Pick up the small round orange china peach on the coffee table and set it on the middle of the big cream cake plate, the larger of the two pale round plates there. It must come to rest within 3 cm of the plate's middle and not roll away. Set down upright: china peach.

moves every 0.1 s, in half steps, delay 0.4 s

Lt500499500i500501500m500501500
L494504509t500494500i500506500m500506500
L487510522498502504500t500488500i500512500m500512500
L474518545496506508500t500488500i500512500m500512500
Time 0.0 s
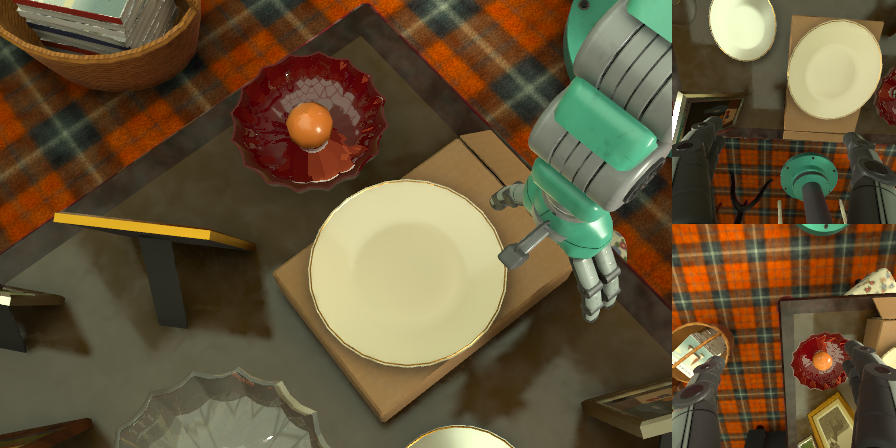C568 R479706452500600500561500421126t500425646i512574647m488574647e518594478 L540704323500600500439500579126t500575645i512426647m488426647e584618365

L463524563494508509500t500496501i500501501m500501501
L455534579494508512500t500491502i500507502m500507502
L451536585492508513500t500501500i500503500m500503500
L448536587494508515500t500500499i500502499m500502499
L446542588494510515500t500501498i500500498m500500498
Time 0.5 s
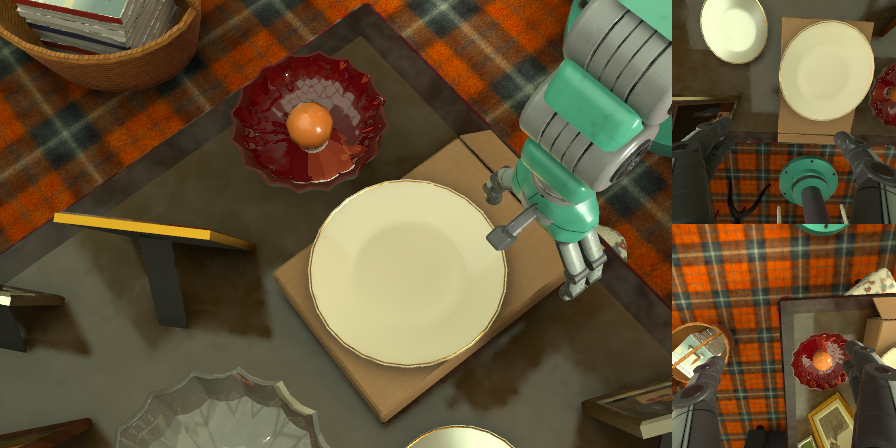C568 R479706452500600500561500421126t500425646i512574647m488574647e518594478 L536707329497600498441499581108t500563646i512438647m488438647e583615368

L446542588494510515500t500493500i500503500m500503500
L446538588491510514500t500482501i500512501m500512501
L447540585492508513500t500498500i500502500m500502500
L445542587494510515500t500506499i500497499m500497499
L447546585494510515500
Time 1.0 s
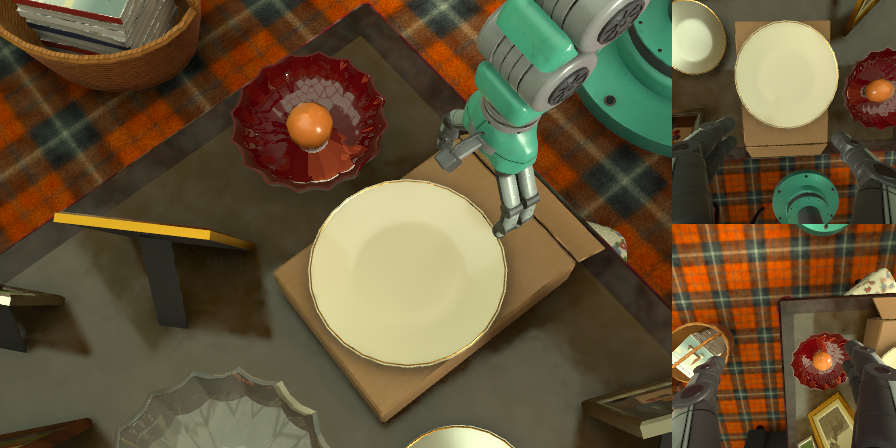C568 R479706452500600500561500421126t500425646i512574647m488574647e518594478 L522717351485599493448498585105t500562646i512440647m488440647e578612382

L446542584492510516500
L444544582494508515500
L446548581494508515500
L445550579494510515500i500499500m500499500
L446554581492510513500
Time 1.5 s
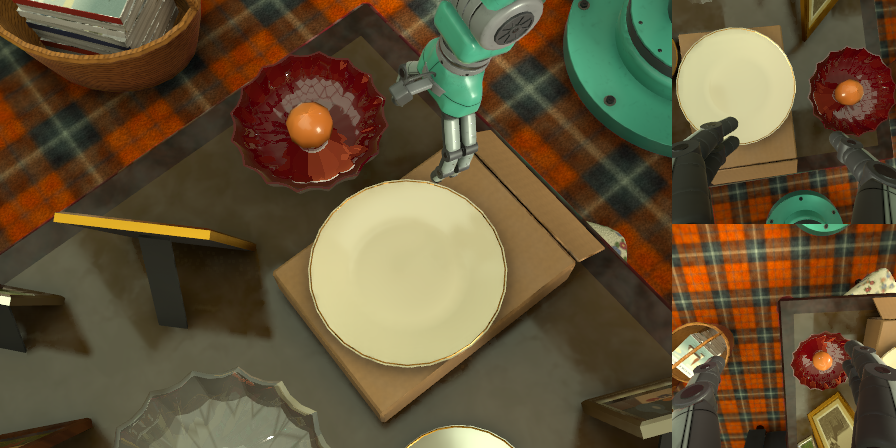C568 R479706452500600500561500421126t500425646i512574647m488574647e518594478 L508728373473595489455498589102t500560646i512442647m488442647e570617399

L444558575494510515500
L443562573494510515500
L443558558494508515500
L451556545494508512500
L463544523494506509500
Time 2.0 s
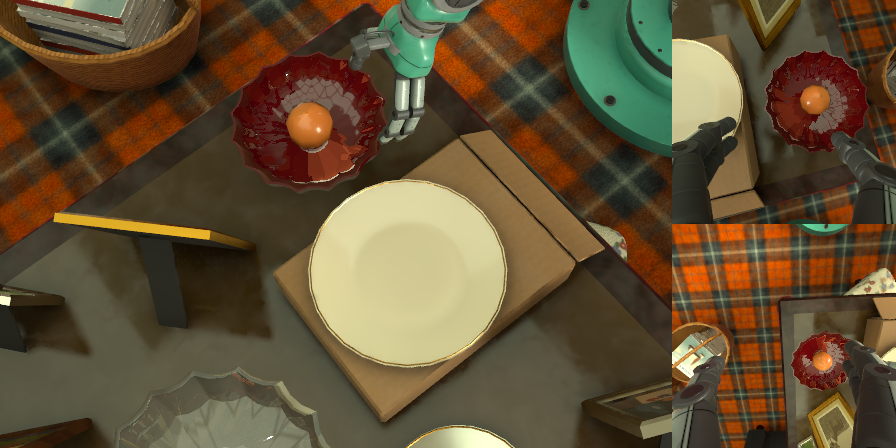C568 R479706452500600500561500421126t500425646i512574647m488574647e518594478 L493740394460591485463499593104t500561645i512440646m488440646e562628414

L478534507495504506500
L490522500
L495508496500500503500
hold
hold
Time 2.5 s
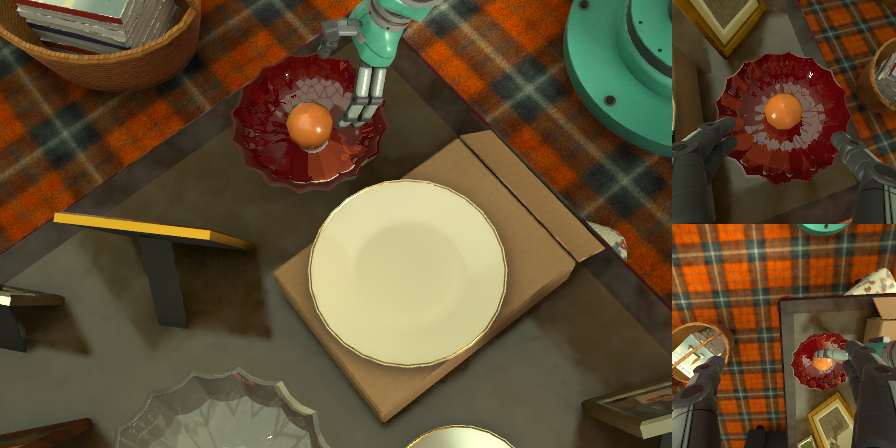C568 R479706452500600500561500421126t500425646i512574647m488574647e518594478 L481753406451586484469500595104t500561645i512440646m488440646e557645425

hold
hold
L490512497t500496500i500504500m500504500
L480526493t500494500i500505500m500505500
L470544487t500495500i500505500m500505500
L468556484t500497500i500506500m500506500
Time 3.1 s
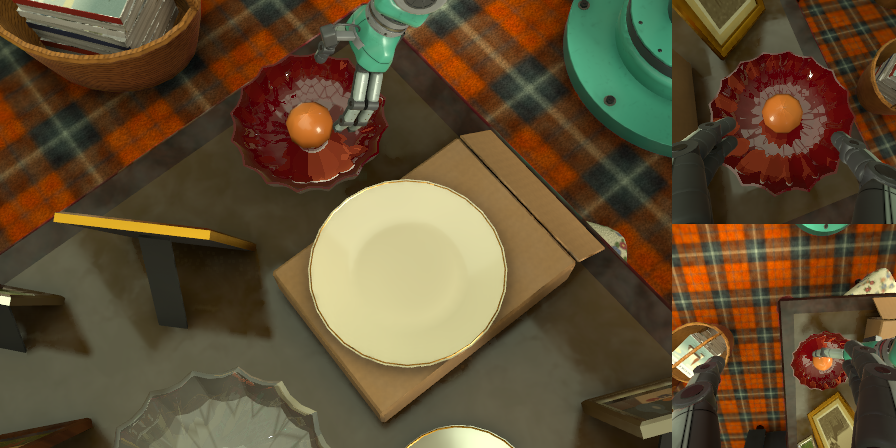C568 R479706452500600500561500421126t500425646i512574647m488574647e518594478 L480755405450585484470500595104t500561645i512440646m488440646e556649425

L468554487i500506500m500506500
L473548491t500498500i500506500m500506500
L481534494t500497500i500506500m500506500
L486522495t500496500i500506500m500506500
L495512496t500496500i500506500m500506500
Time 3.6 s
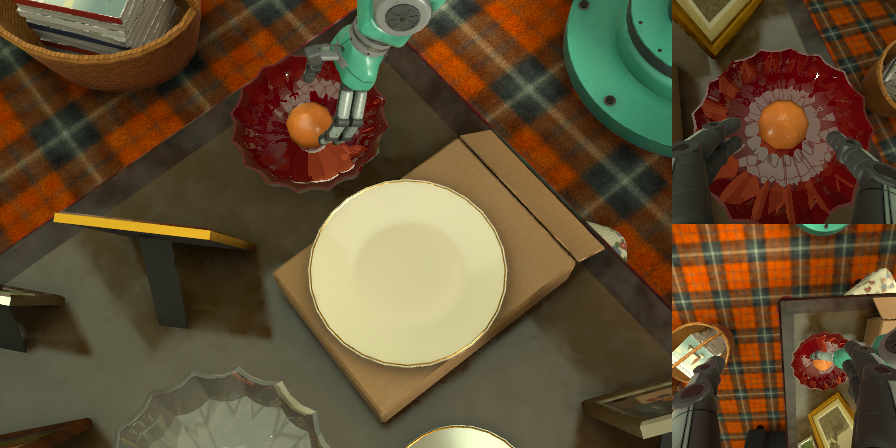C568 R479706452500600500561500421126t500425646i512574647m488574647e518594478 L473765403450585484470500595092t500556645i512447646m488447646e555661423

L499506498t500496500i500505500m500505500
Lt500496500i500505500m500505500
Lt500496500i500505500m500505500
Lt500496500i500505500m500505500
Lt500496500i500505500m500505500
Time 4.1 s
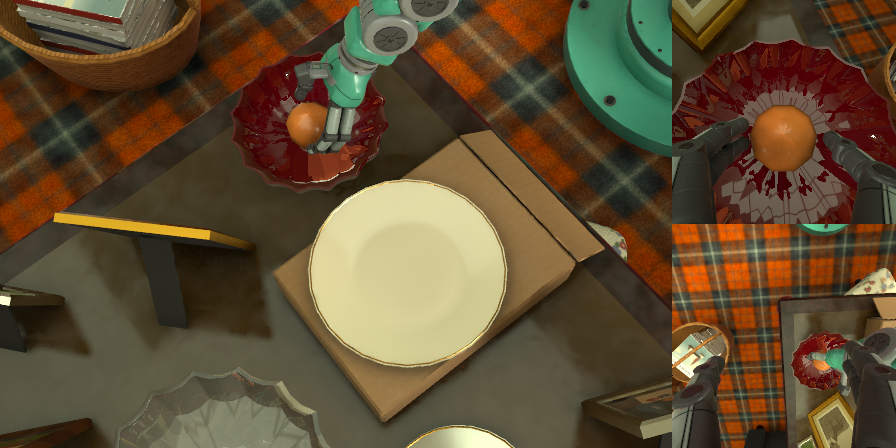C568 R479706452500600500561500421126t500425646i512574647m488574647e518594478 L470771402450585484470500595079t500552645i512455646m488455646e556676422

Lt500496500i500505500m500505500
Lt500495500i500505500m500505500
Lt500499500i500505500m500500501
Lt500499500i500501500m500501500
Lt500489499i500507499m500508499
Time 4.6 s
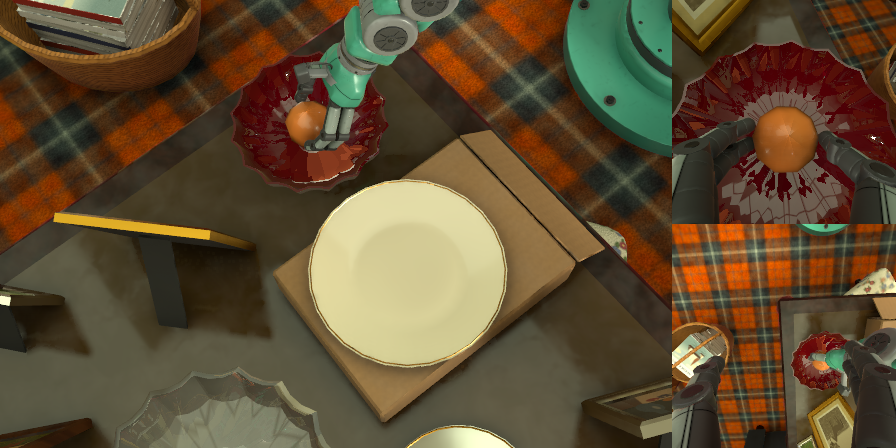C568 R479706452500600500561500421126t500425646i512574647m488574647e518594478 L470771402450585484470500595067t500546645i512462646m488462646e556676422

Lt500478497i500514497m500516497
Lt500472495i500520496m500520496
hold
L500496500t500473495i500522496m500522496
L502482499
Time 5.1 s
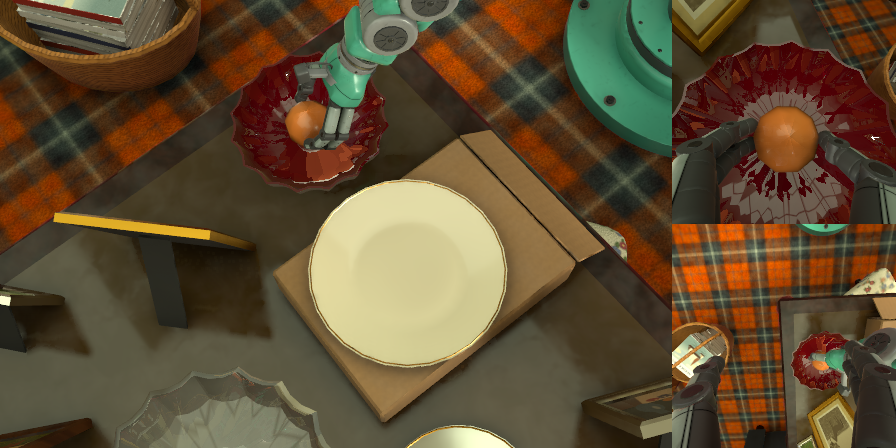C568 R479706452500600500561500421126t500425646i512574647m488574647e518594478 L470771402450585484470500595064t500544645i512464646m488463647e556676422

L504464495
L511440484i500521495
L520424470
L525412451
L535422433
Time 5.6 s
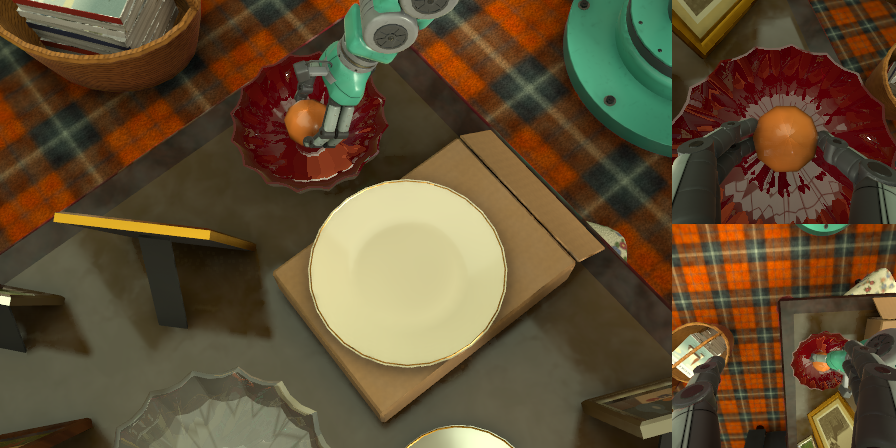C568 R479706452500600500561500421126t500425646i512574647m488574647e518594478 L470767401449585484470500595061t500543645i512465647m488465647e556671421

L545440421
L548448414500500500500
L553464407
L550468404
L550480404e554490419
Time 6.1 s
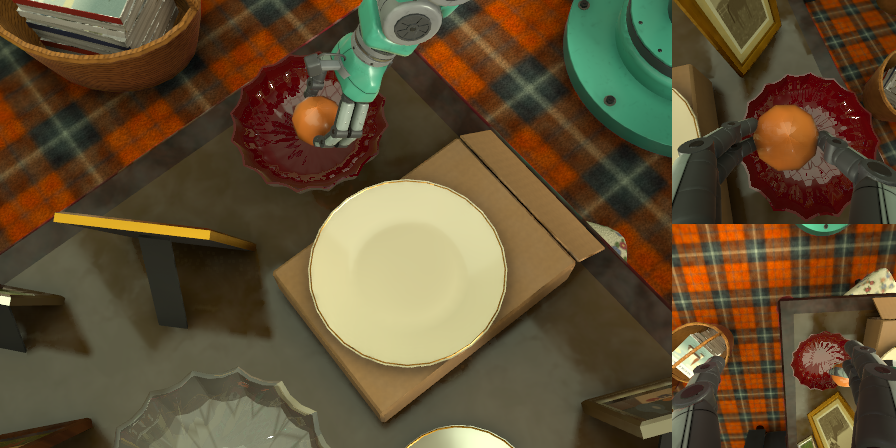C568 R479706452500600500561500421126t500425646i512574647m488574647e518594478 L477748388449584484470500595061t500543645i512465647m488465647e559648411

L552490403e558502418
L555500403e557512419
L553506405e556516422
L550516410e551528429
L546524418e546536435
